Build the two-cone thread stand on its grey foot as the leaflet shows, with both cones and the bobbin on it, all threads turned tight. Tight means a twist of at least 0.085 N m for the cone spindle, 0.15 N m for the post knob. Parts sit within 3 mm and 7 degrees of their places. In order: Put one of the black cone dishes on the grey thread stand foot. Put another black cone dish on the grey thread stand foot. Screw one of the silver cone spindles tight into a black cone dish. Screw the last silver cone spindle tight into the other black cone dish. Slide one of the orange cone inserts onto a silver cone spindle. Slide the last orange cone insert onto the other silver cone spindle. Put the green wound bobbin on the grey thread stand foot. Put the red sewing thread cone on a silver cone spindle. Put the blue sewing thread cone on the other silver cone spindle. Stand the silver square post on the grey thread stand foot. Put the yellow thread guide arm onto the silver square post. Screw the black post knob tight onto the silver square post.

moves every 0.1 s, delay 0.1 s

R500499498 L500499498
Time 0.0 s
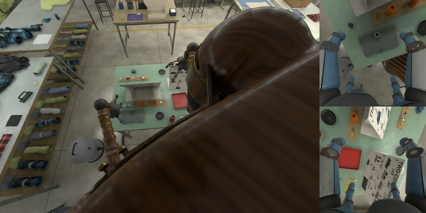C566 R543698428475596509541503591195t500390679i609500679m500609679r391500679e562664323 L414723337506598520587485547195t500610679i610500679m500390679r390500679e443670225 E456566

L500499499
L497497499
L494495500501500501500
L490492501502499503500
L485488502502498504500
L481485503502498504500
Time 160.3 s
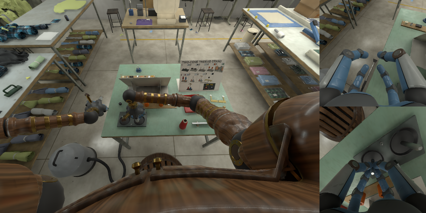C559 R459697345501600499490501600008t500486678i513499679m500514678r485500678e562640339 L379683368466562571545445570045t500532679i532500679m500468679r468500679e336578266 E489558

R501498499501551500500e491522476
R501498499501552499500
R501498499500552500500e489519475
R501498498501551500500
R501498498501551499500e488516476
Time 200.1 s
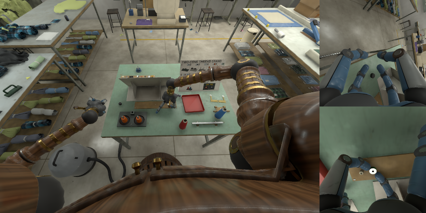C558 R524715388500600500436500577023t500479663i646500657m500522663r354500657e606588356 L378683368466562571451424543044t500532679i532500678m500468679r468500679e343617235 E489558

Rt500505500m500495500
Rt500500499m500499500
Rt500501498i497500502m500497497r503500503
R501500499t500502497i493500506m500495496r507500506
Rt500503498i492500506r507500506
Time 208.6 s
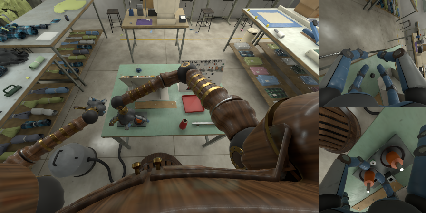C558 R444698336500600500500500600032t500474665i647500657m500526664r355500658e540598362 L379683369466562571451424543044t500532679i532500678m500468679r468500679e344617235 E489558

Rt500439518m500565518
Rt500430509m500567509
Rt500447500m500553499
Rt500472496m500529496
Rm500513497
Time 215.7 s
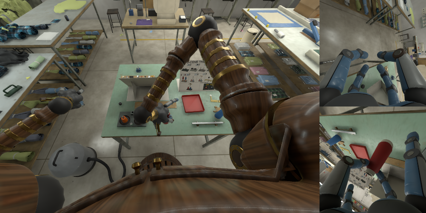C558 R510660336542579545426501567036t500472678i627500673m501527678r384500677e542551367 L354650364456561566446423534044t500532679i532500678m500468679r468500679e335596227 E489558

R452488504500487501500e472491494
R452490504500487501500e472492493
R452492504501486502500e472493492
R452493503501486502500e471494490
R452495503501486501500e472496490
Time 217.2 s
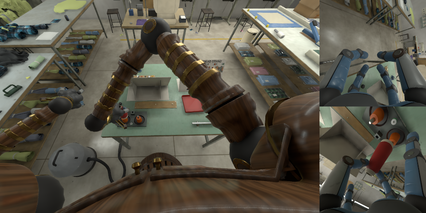C558 R431660345497573568400500495036t500472678i627500673m501527678r384500677e500549351 L355650364456561566446424534044t500532679i532500678m500468679r468500679e335596227 E489558

R493521500501495501500e491516496
R499526500
R501529500
R502527499
R502523499m499488495e495517497
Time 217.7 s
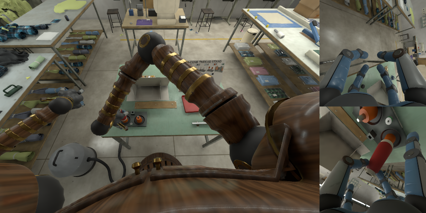C558 R429675345494572569400500491036t500472678i627500673m501527678r384500677e497560349 L355651364456561566446424534044t500532679i532500678m500468679r468500679e335596227 E489558

R502516499500499500500
R502508499
R501503499
hold
R501500499
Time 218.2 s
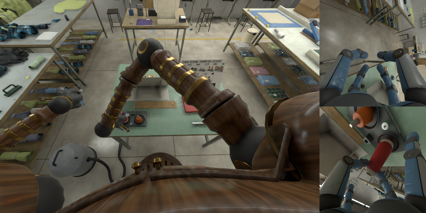C558 R429679345493572569400500490036t500472678i627500673m500528678r384500677e495562349 L355650364456561566446423534044t500532679i532500678m500468679r468500679e335595227 E489558

hold
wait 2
R501501499501500501500
R501504500
R501507500
R501507500
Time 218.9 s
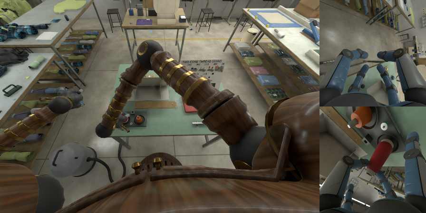C558 R429681345493572569401499490036t500472678i627500673m500528678r384500677e495564348 L355650364456561566446423534044t500532679i532500678m500468679r468500679e335595227 E489558

R502505499
R502502499
R502501499
hold
hold
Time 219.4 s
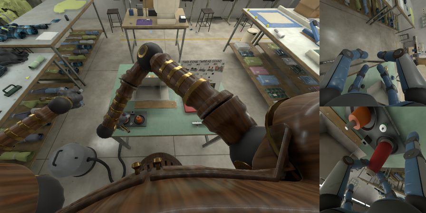C558 R429683345493572569401499490036t500472678i627500673m500528679r384500677e495566348 L355650364456561566446423534044t500532679i532500678m500468679r468500679e335595227 E489558

R501499499 L501499499
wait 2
Rt500509496m500486494
Rt500508497m500488495
R501500500t500503499i501500499m500495498
R501501500500501501500t500499500i501500500m500501500
Rm500501500
R502500499t500498500i502500499m500502500
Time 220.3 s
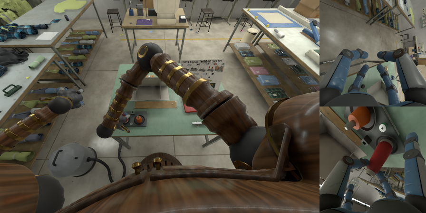C558 R429683345493572569400499491038t500471678i626500673m499529679r384500677e495566348 L355650364456561566446423534044t500532679i532500678m500468679r468500679e335595227 E489558

R502495497t500498500m500502500
R502488493500499500500t500499500i499500501m500500499
R506479489499499498500t500494500i504500497m500506500r493500497
R511471488499498495500t500491500i510500493m500510500r484500491e503477502
R520469491497497491500t500491500i508500495r483500491e506470503
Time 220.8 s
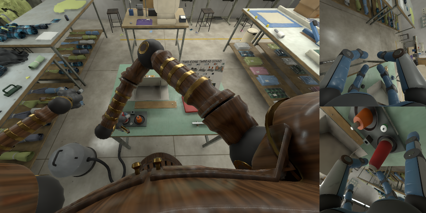C558 R431675341494573568401502489050t500465678i628500672m499535679r378500674e496560349 L355650364456561566446423534044t500532679i532500678m500468679r468500679e335595227 E489558

R530471495495496487500i514500489r484500490
R539474500494495484500i508500494r486500490
R546479504494494483500i510500492r488500491e526471512
R550482506493494484500i507500494r491500493e527472510
R552485505493495485500e532476512
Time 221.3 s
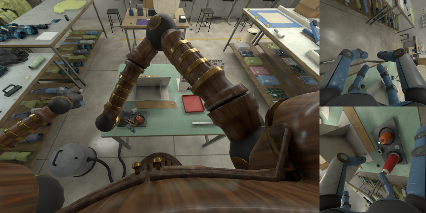C558 R453662341508580560407527476061t500460678i644500660m499540679r355500659e509543355 L355650364456561566446423534044t500532679i532500678m500468679r468500679e335595227 E489558

R552488505493495486500e534480512
R553490505493495487500i502500498e541495516
R553490506493495487500e544499516
R554492506493495488500
R554494505493496489500i503500497e548501513
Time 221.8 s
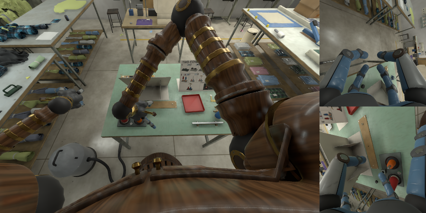C558 R482657344521584550419544461061t500460678i644500660m499541679r354500658e532536362 L354650364456561566446424534044t500532679i532500678m500468679r468500679e335595227 E489558

R553494505493496490500e550504511
R553495505493496490500e545495506
R554496505493495490500e546495503
R553497505493495490500e553504504
R553497506493496491500
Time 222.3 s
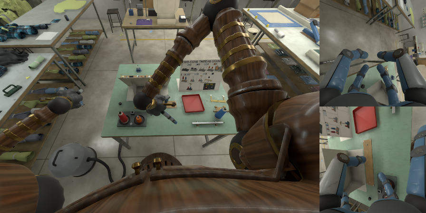C558 R512654347532585541433551447061t500460678i643500660m499541679r354500658e561536366 L354650364456561566446424534044t500532679i532500678m500468679r468500679e335595227 E489558

R554498506493496491500e550497497
R553499505492495491500e555504495
R553500505492496492500e553501491
R553500505492496492500e555504488
R553500505492495492500e553504485
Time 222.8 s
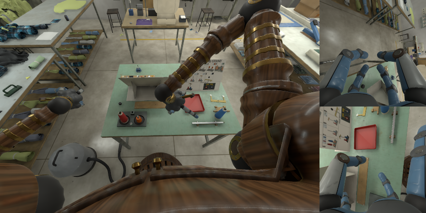C558 R539654350542585532445551434061t500460678i643500660m499541679r354500658e585535363 L354650364456561566446423534044t500532679i532500678m500468679r468500679e335595227 E489558

R553501505492495493500e550501481
R553502505492495493500e549504479
R553503505491495492500e545501478
R553504505490496492500e544505476
R552504505490495493500e539504475
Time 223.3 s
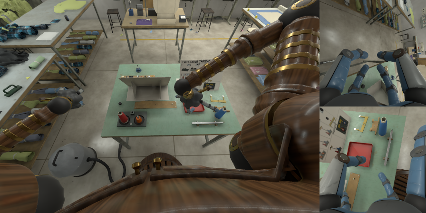C558 R571655353552583520461544419061t500460678i643500660m499541679r354500658e619537349 L354650364456561566446424534044t500532679i532500678m500468679r468500679e334595227 E489558

R552505505490495493500e535502476
R552506505489495493500e534507475
R552508505488494493500e526504478
R552509505488494493500e519503482
R549510505487494492500e520512484
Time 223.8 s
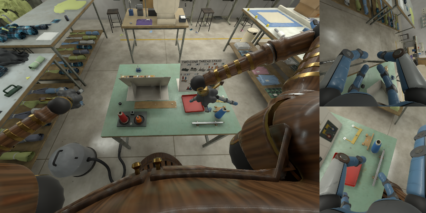C558 R600659356561579507475527407061t500460678i643500660m499541679r354500658e636538335 L354650364456561566446423534044t500532679i532500678m500468679r468500679e334595227 E489558

R546512505486494493500e514512489
R540513504486495494500
R534512503487495494500e503511500
R525513503489496496500e509522496
R518513501492497497500e505521499
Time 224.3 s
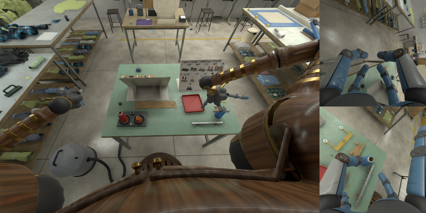C558 R621667358569572493486503401061t500460678i643500660m499541679r354500658e643545331 L354650364456561566446424534044t500532679i532500678m500468679r468500679e334595227 E489558

R511510500496498498500e501511502
R505505499
R501502498
R500501498
R500500499
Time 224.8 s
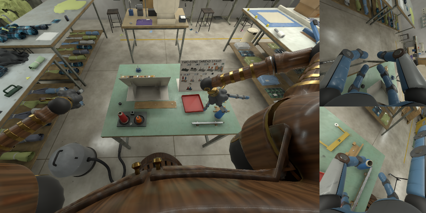C558 R625670358571570491488500401061t500460678i643500660m499541679r354500658e643549331 L354650364456561566446423534044t500532679i532500678m500468679r468500679e334596227 E489558

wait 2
R502506499t500503500i503500498m501496500
R504513498t500502500i502500498m501496499
R507520497t500505498i499500501m500491497r503500502
R509524497t500499500i501500499m500499500r500500499e506525496
R509523497t500503499i499500501m500496499r500500499e510532490 Le500501503
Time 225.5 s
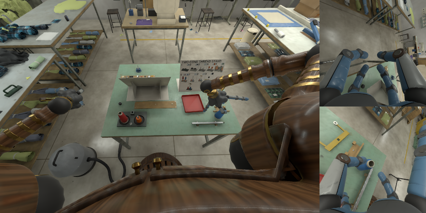C558 R627677357571570491488500401052t500463678i645500659m500535677r356500660e645556330 L354650364456561566446423534044t500532679i532500678m500468679r468500679e334596227 E489558

R508519497t500499502i501500499m500503502r497500498e508526492
R507515498t500501500m500499500r499500500
R506513498t500504499i499500501m500493498r503500503
R503508499t500504500i502500498m500497500r501500500
R501504499t500508501m500492501
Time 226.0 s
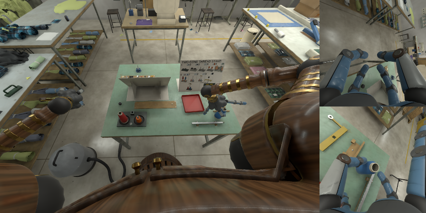C558 R631687357571570491488500401047t500465678i643500660m500532677r356500659e647565328 L354650364456561566446423534044t500532679i532500678m500468679r468500679e334596227 E489558

R501502499t500509501i503500497m500492502
Rt500511501m500490501r498500499
Rt500501499m500498498
Rt500503496i501500499m499491494r502500502
Rt500507494i497500502m498485490r507500506
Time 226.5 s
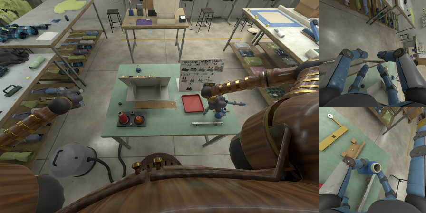C558 R631688357571570491488500401038t500471680i642500661m501529680r353500657e647565327 L354650364456561566446423534044t500532679i532500678m500468679r468500679e334596227 E489558

Rt500509495i493500505m499485492r508500506
R500498499t500510496i492500506m500487494r508500506
R499494499i495500503r508500506
R497489499502501500500i499500501r508500506
R486484498506507503500i501500500r508500505
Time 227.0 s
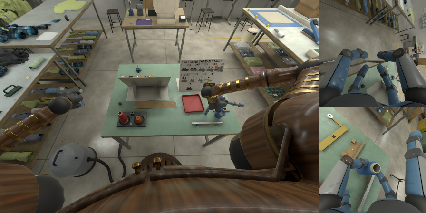C558 R631686357571570492488500401036t500471678i628500672m500527678r365500666e647564327 L354650364456561566446423534044t500532679i532500678m500468679r468500679e334596227 E489558

R473480497510513507500r508500505
R463479497513518510500i501500499r508500505
R457481497514521511500i498500501r508500505
R454483496513522511500i496500502r509500505
R452484496512522511500
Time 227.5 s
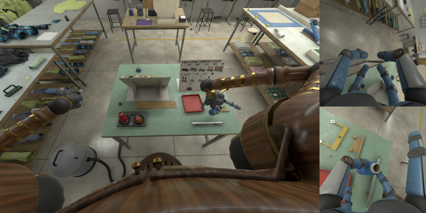C558 R612676356555583489457517411036t500471678i628500671m500527678r377500674e652565321 L354650364456561566446423534044t500532679i532500678m500468679r468500679e334596227 E489558

R452485497511522511500i495500502r505500502
R452486497510522511500i495500502r504500501e499516500
R452488496508523511500i495500503r503500501e496518503
R451489496507523510500i494500503
R451489496506522510500
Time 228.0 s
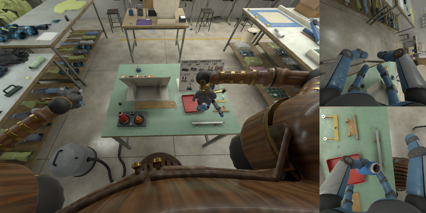C558 R584669354532594488421520443036t500471678i621500675m500527678r384500677e651574321 L354650364456561566446423534044t500532679i532500678m500468679r468500679e334596227 E489558

R451490496504522510500
R451491496503523510500
R451491496503523510500e488524509
R451492496502522510500e487522510
R451493496501522510500e485524510
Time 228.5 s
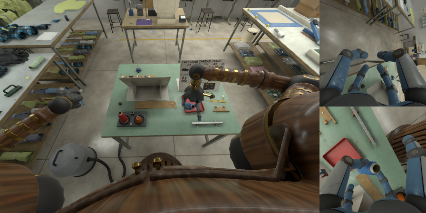C558 R555663352509599486402507484036t500471678i617500677m500527678r385500677e645587325 L354650364456561566446423534044t500532679i532500678m500468679r468500679e334595227 E489558

R451494496500522510500e484526509
R451494496499522510500e483528508
R451494496498523510500e482528508
R451495496497523510500e481527507
R451496496496522510500e480528506
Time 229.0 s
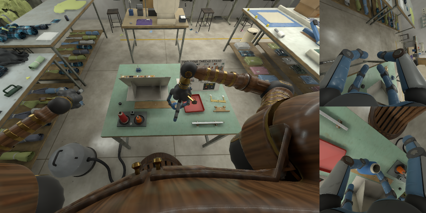C558 R527660350486598486404490528036t500471678i617500677m500527678r385500677e635601331 L354650364456561566446423534044t500532679i532500678m500468679r468500679e334595227 E489558

R451497496496522511500e478529504
R451498496495523511500
R452498496493523511500
R452499496491523511500
R451500496490523511500
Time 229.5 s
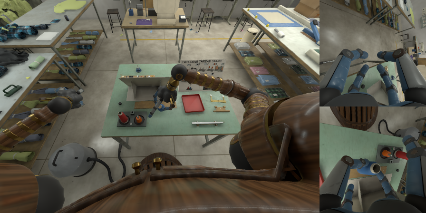C558 R501659349464592486426481564036t500471678i617500677m500527678r385500677e625615332 L354650364456561566446423534044t500532679i532500678m500468679r468500679e334595227 E489558

R451501496490523511500e474535492
R453502496489522512500e475535488
R457502496488521512500
R461503497488519511500
R468504497489516509500
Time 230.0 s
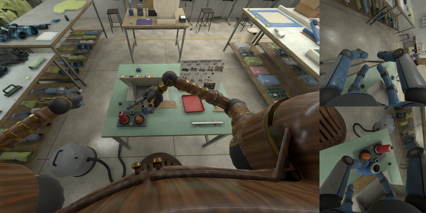C558 R473659347441580487464488592036t500471678i617500677m500527678r385500677e610634328 L354650364456561566446424534044t500532679i532500678m500468679r468500679e335595227 E489558

R475507497491513508500
R484513498494509506500
R492519499497505503500e496514484
R498525499499502502500e500510486
R501528499e501509487
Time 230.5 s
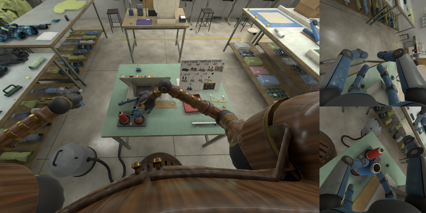C558 R460666346430570489485501599036t500471678i617500677m500527678r385500677e603648316 L354650364456561566446424534044t500532679i532500678m500468679r468500679e335596227 E489558

R501527500
R501523499
R502516498
R502509500
R501504500
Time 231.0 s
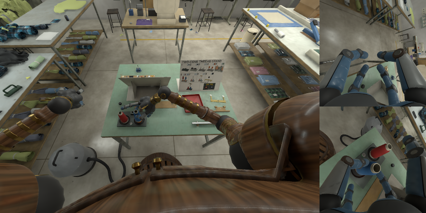C558 R460679346429570489485501599036t500471678i617500677m500527678r385500677e603651311 L354650364456561566446424534044t500532679i532500678m500468679r468500679e335595227 E489558

hold
hold
R502499499
hold
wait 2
R501502499501500500500
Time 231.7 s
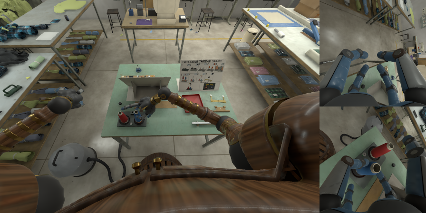C558 R460679346429570489485501599036t500471678i617500677m500527678r385500677e603651311 L354650364456561566446423534044t500532679i532500678m500468679r468500679e335595227 E489558

R501505498
R502507498
R502508498
R501506499
R501503499
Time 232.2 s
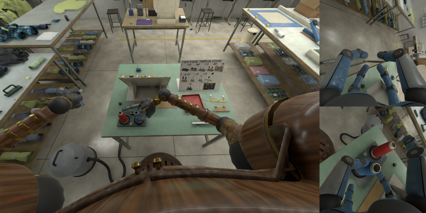C558 R460683346429570490485500599036t500471678i617500677m500527678r385500677e603652309 L354650364456561566446424534044t500532679i532500678m500468679r468500679e335595227 E489558

R501501499
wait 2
Rt500505498m499493497
R501500499500501500500t500499500m500499500
Rm500501500
R502499499500500500500t500498500m500501500
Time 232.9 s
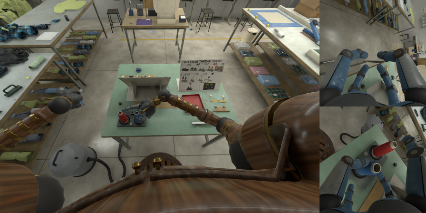C558 R460684346429570490486500599038t500471678i617500677m501528679r385500677e603653309 L354650364456561566446423534044t500532679i532500678m500468679r468500679e335595227 E489558

R505493500t500498500m500502500
R508486501t500497500m500503500
R512480501t500492500i512500494m500509500r487500494
R514478501500499500500i517500490m499509500r480500489e510490508
R512482501t500494500i521500487r477500486
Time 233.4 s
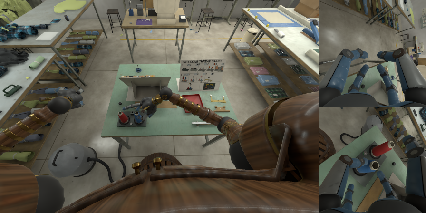C558 R464677347429570490486500599050t500464679i622500674m501534679r378500674e607650311 L354650364456561566446423534044t500532679i532500678m500468679r468500679e335595227 E489558

R507489500i516500489r484500489
R504495500i513500490r488500491
Rm500501500r493500494
Ri505500496
Rr498500498
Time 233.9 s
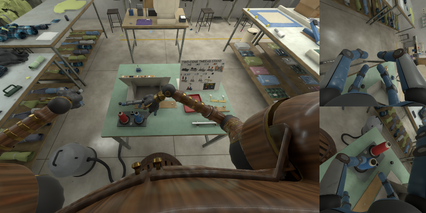C558 R467673347430570490485500599059t500460679i644500659m500539679r356500659e608649311 L354650364456561566446424534044t500532679i532500678m500468679r468500679e335595227 E489558

Rm500501500
R501499499t500490503i495500504m500510503r504500503
Rt500471506i484500512m500533506r516500511
Rt500449504i472500517m500552503r527500517
Rt500442498i470500517m500556498r530500517
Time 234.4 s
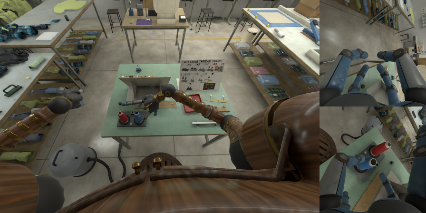C558 R466673347430570489485500599097t500442684i636500665m500558684r364500665e608649311 L354650364456561566446423534044t500532679i532500678m500468679r468500679e335595227 E489558

Rt500461495i478500510m500542494r522500511
Rt500479495
Rt500491497
hold
Rt500498499
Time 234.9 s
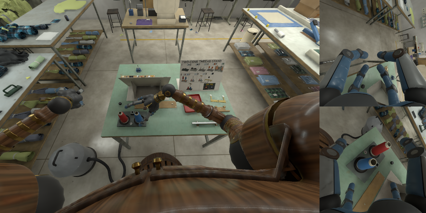C558 R466673347430570489485500599195t500390679i609500679m500609679r390500679e608649311 L354650364456561566446423534044t500532679i532500678m500468679r468500679e335595227 E489558

R502499499t500507500i497500500m500498500r503500500
R509499499501499499500t500514500i491500500m500492500r509500500
R519500499503498497500t500513500i487500500m500488500r512500500
R533500500504497496500t500509500i488500500m500489500r511500500
R545500500504496494500t500506500i488500500m500490500r511500500
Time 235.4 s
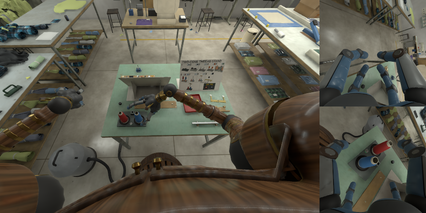C558 R472673347432573490483497599177t500402679i598500679m500599679r401500679e614646310 L354650364456561566446424534044t500532679i532500678m500468679r468500679e335595227 E489558

R550500499505495493500t500505500i488500500m500489500r511500500e534478495
R551501500505495493500t500505500i488500500m500489500r511500500e534476495
R551502500504495492500t500506500i488500500m500489500r511500500
R551502500504495492500t500507500i488500500m500489500r511500500
R551503500504495493500t500508500i488500500m500489500r512500500
